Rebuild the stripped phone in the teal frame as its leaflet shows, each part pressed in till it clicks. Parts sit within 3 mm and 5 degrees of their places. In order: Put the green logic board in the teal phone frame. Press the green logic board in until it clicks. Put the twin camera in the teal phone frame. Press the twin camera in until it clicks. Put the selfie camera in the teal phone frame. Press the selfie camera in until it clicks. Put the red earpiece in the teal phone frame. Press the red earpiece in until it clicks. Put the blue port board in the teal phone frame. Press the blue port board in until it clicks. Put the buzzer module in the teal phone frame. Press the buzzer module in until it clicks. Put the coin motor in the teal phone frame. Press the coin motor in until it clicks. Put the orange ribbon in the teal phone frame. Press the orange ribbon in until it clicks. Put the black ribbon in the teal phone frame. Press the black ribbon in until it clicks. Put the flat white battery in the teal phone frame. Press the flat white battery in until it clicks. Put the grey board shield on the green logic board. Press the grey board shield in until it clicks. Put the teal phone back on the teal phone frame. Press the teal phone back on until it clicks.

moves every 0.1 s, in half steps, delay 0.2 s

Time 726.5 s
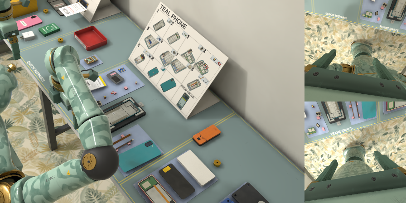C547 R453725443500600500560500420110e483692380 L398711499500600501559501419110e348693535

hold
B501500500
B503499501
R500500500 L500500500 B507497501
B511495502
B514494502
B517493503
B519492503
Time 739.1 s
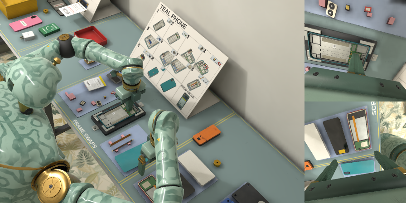C547 R526764426500600500421500438110e524725355 L502782501500600501579500561000e438734535

L498490500
L498480500500498500538
L494476501500490500500
L488480502500478500500
L477484505500468500500
L471486506500462500500e481508520
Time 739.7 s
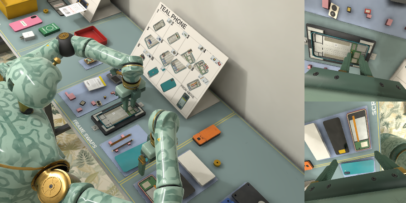C547 R526764426500600500421500438110e524725355 L501778501500600500576500565038e437732535

L467490508500460500500
L464492509500460500500
L464494509500460502500
L465496508500460502500
L465498508500460502500
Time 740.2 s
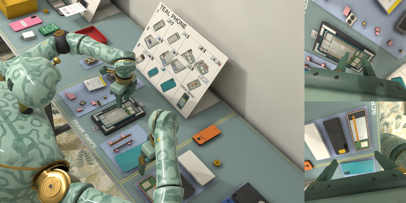C547 R526764426500600500422500438110e524725355 L493775503501600500550499587038e431733541

L465498508500460500500
L467498508500460500500
L466500510500460500500
L465500508500460502500
L465502508500460502500
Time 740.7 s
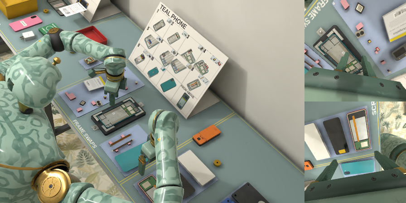C547 R526764426500600500421500438110e524725355 L485775505501600500519500598038e426735545

L465504508500460502500e478522515
L465508508500460500500
L466510510500460500500
L466514510500462502500
L473516507500466502500
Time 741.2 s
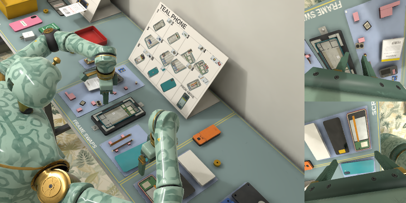C547 R526764426500600500422500438110e524725355 L475776508501600500479500598038e419741550

L483518504500472500500
L492518501500484500500
L496514499
hold
hold
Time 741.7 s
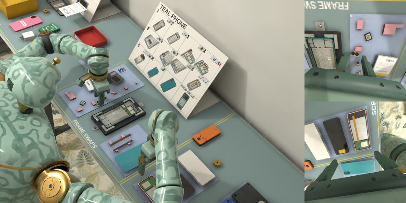C547 R526764426500600500421500438110e524725355 L471781509500600500456500590038e416746552

L500500500500500500500
hold
hold
hold
L497504496
L497512494
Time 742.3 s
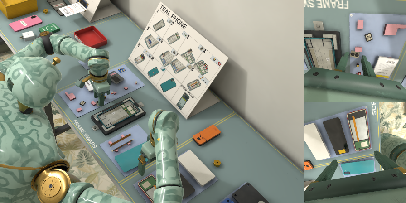C547 R526764426500600500422500438110e524725355 L471782509500600500456500590038e416746552

L499516496
L498514498502498500500
L498508500
hold
hold
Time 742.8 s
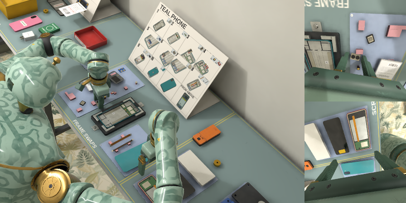C547 R526764426500600500422500438110e524725355 L470785508500600501456500590038e416748552

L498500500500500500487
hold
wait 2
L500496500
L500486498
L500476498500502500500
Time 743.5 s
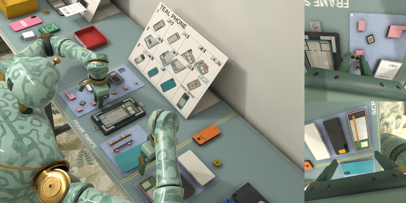C547 R526764426500600500421500438110e524725355 L470785508500600501456500590027e416748552

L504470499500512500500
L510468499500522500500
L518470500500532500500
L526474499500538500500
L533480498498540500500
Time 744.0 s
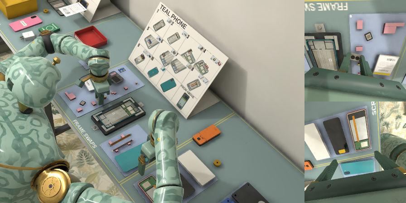C547 R526764426500600500421500438110e524725355 L472779508500600501466499594027e418742551

L532486500498540500500
L532490500500540498500e522486487
L530492500500540498500e520488486
L531496498500540500500e520488486
L530496500500540498500
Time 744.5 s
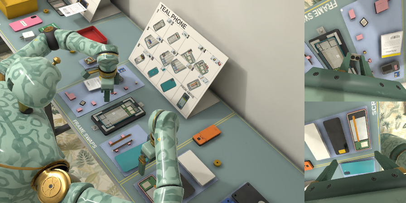C547 R525764426500600500421500438110e524725355 L480775508500600500501500600027e423737548

L532498500500540498500
L532498500500542498500
L531500498500542500500
L531502498500540500500
L532504500500540498500
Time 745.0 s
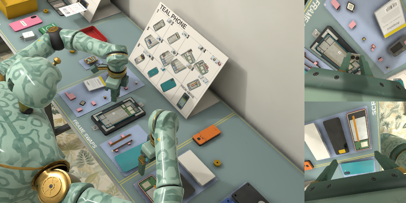C547 R526764426500600500421500438110e524725355 L489774509500600500538500593027e428733544

L532504500500540498500
L530506500500540498500
L531508498500538498500
L524508499500534500500
L514508500500528500500
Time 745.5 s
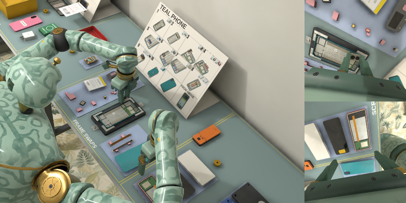C547 R526764426500600500421500438110e524725355 L497776509500600500568500573027e433731539

L506510501500516498500
L500512500
L500508500
L500502498500500500500
hold
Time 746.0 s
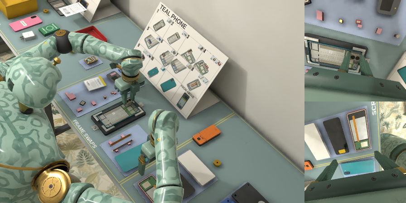C547 R526764426500600500422500438110e524725355 L500779509500600500579500561027e434732538

hold
L496502499
L496504499498502500500
L498506500
L498506500500502500504
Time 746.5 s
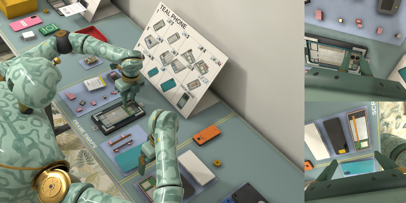C547 R526764426500600500421500438110e524725355 L500780508500600500580500561027e434732538

L498504500
hold
hold
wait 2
L498492498
L498486498500500500469
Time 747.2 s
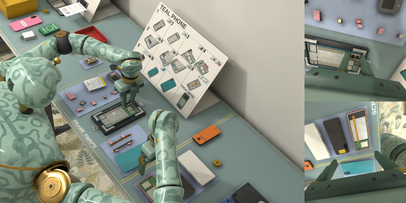C547 R526764426500600500421500438110e524725355 L500781508500600500580500559031e434733538

hold
L500496500
hold
hold
L498506498
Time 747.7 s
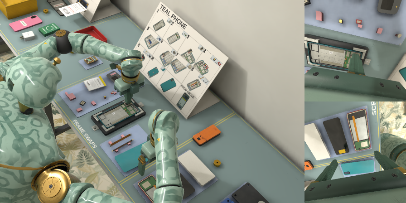C547 R526764426500600500421500438110e524725355 L500779508499600500580501560000e434732538

L498516498502500498500
L498522500
L498524500
L498528500e504524501
L498526500
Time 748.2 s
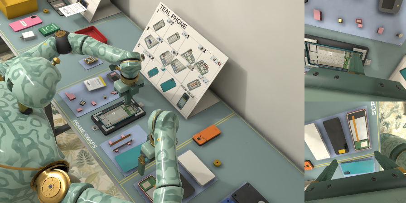C547 R525764426500600500422500438110e524725355 L500781508501600501580499560000e434733538

L498514500
L498504500
L498502500
hold
hold
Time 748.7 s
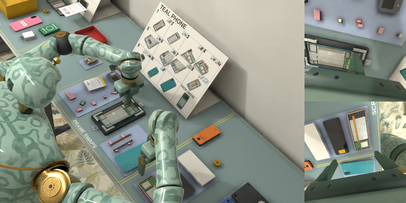C547 R526764426500600500421500438110e524725355 L500780508500600501580499559000e434733538

hold
L498490500
L496480501500500500520
L485476504
L471478508
L447484517
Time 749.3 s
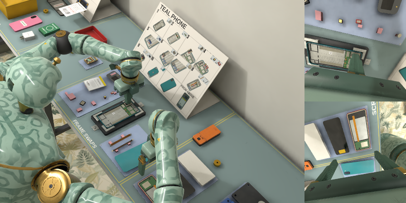C547 R526764426500600500421500438110e524725355 L500778508500600501580499559020e433731539

L428488525
L417498530
L419506530498500502500
L437516522
L458522515
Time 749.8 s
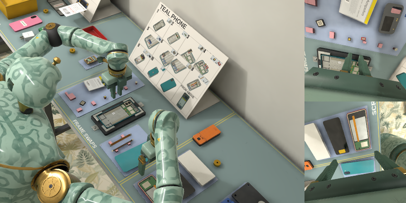C547 R525764426500600500422500438110e524725355 L484776514501600501580499559020e419731550

L479522505
L492516501
hold
hold
hold
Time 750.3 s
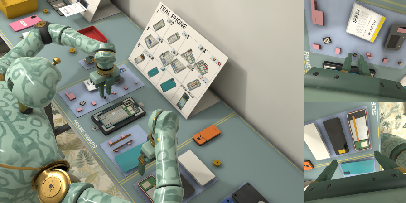C547 R526764426500600500421500438110e524725355 L476780516500600500580500559020e414734553

L500502500500498500500
L498506498
L498510498502498500500
L498512498
L500508500
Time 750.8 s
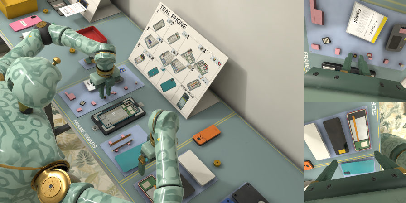C547 R526764426500600500422500438110e524725355 L476781516500600500580500560020e414735553

hold
hold
L498498498500500500488
hold
hold
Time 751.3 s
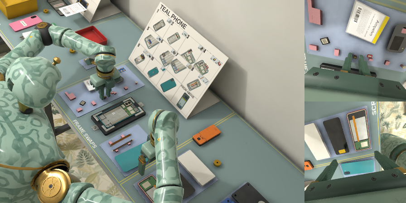C547 R526764426500600500422500438110e524725355 L476783516500600500580500561020e414735553

hold
L500498500
L500488500
L502476498
L513468494
L532466486
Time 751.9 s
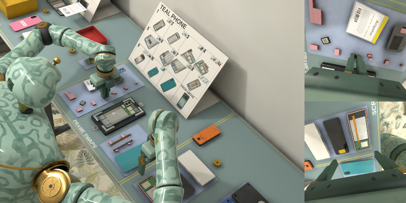C547 R526764426500600500421500438110e524725355 L476781516500600500580500561008e414735553

L564472474e559486463
L587482465
L598496460
L598506462
L577514470
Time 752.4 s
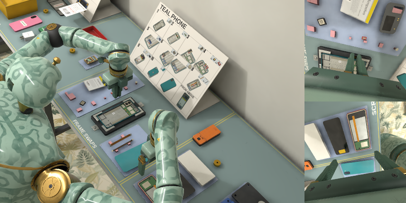C547 R526764426500600500421500438110e524725355 L494775510499600500580501561009e430730542

L551518480500500498500
L523518491
L508514497
L500508500
hold
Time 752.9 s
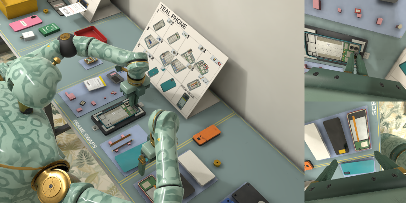C547 R526764426500600500422500438110e524725355 L505779505499600500579500561009e439731533

hold
hold
L500502500498500500500
L500504500498502500500
L498504500
L498502500500500498504
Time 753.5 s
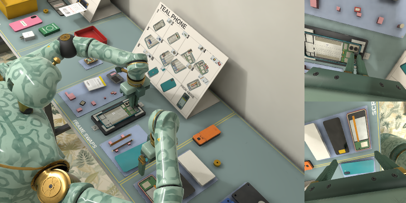C547 R526764426500600500421500438110e524725355 L506780505500600500580501560009e439732533

hold
L498500498500500500500
L498500498
hold
hold
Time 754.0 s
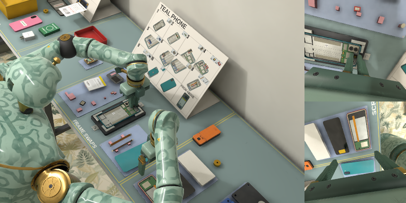C547 R526764426500600500421500438110e524725355 L505781505500600500580500560013e439733533

L500494500
L500492500500500500488
L498492500
hold
hold
hold
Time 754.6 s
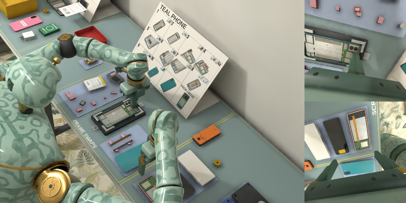C547 R526764426500600500422500438110e524725355 L505780505500600500580500560000e439732533

L497502496502500498500
L495506493
L495510495
L496512498
L498516500
L498524500
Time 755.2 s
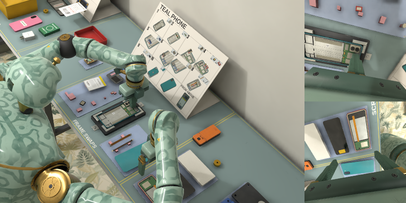C547 R525764426500600500422500438110e524725355 L505781505501600501580499560000e438733534

L498526500
L498524500
L498514500
L498504500
L498502500
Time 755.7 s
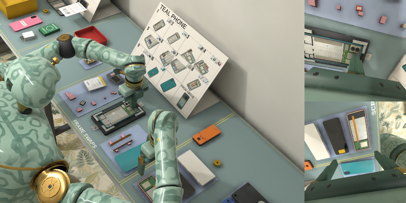C547 R525764426500600500422500438110e524725355 L505781504502600501580498560000e438733534

hold
L498502500
hold
L498500500
L498490500
L496480501502500500526
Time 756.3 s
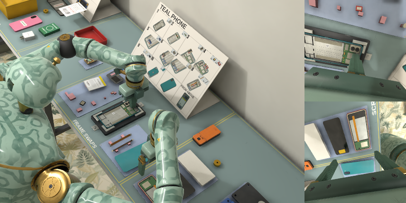C547 R526764426500600500421500438110e524725355 L505781505501600500580499560000e438733534

L487474510502498500500
L473474525500496500500
L454480546498494500500e456498545
L435486564498492502500e436504558
L424500575498490502500
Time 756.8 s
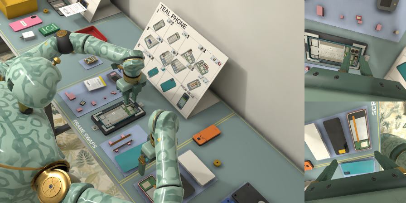C547 R526764426500600500422500438110e524725355 L500776510501600501578499562026e433730539

L424510573500490502500
L440526557500492502500
L461534537500494502500
L480530518
L491518505
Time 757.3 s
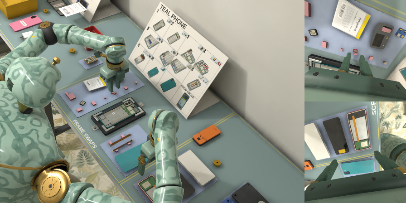C547 R525764426500600500421500438110e524725355 L484779525500600500574500567026e418732550

L498508500
hold
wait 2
L498502498
L496506498500498500500
L496510498
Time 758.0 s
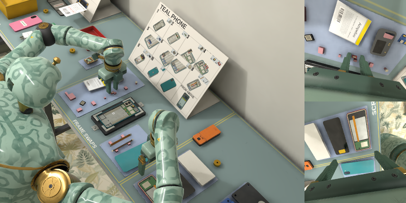C547 R526764426500600500422500438110e524725355 L483783526500600500573500568026e415735552

L498510500
L500506500
hold
hold
L498500498500500500486
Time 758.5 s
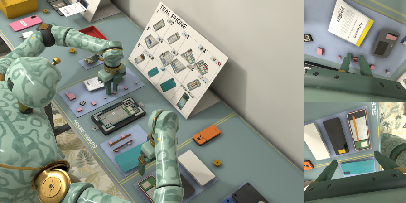C547 R526764426500600500422500438110e524725355 L482785526500600500573500569026e415737552

hold
hold
hold
L500498500
L498488500
L498476498500502500500
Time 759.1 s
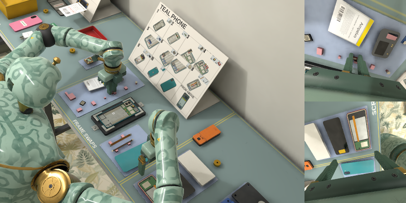C547 R526764426500600500422500438110e524725355 L483785526500600500573500569015e415737552

L502470496500512498500
L509470493500522498500
L514474486500532500500
L519478480500538500500
L521482479500540500500
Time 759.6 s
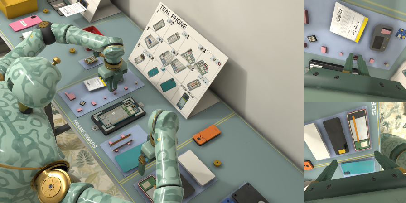C547 R526764426500600500421500438110e524725355 L484778524500600500582500558015e417732551

L523486479500540500500
L523490479500540500500
L523492479500540498500
L523492479500540498500
L523494477500540498500
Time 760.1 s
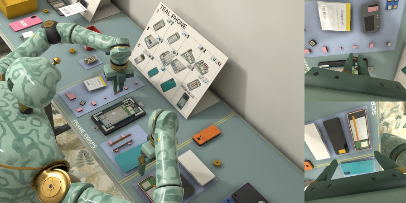C547 R526764426500600500421500438110e524725355 L490775520499600500596501528015e422728547

L523496479500540498500
L523498479500540500500
L523498479500540500500e523500481
L523498479500540498500
L523500479500540498500
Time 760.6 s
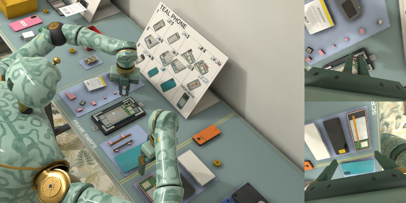C547 R526764426500600500421500438110e524725355 L497774513500600500599500488015e430726541

L523500477500542500500
L523502479500542500500
L523502479500540498500
L523504479500540498500
L521504479500540500500
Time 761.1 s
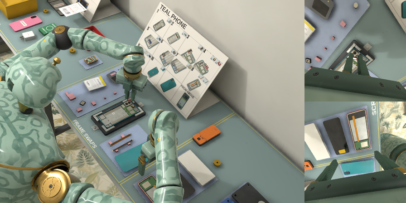C547 R526764426500600500421500438110e524725355 L502775509500600500590500456015e435725536

L523506479500540500500
L523506479500540498500
L516508482500534498500
L509510489500528498500
L505512495500516500500
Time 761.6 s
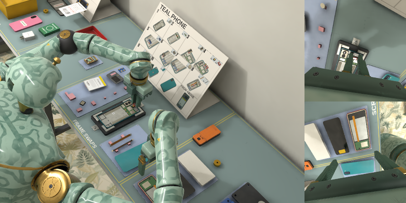C547 R526764426500600500421500438110e524725355 L509777503500600500566500425015e441725529

L500512498500506500500
hold
hold
hold
L500500502
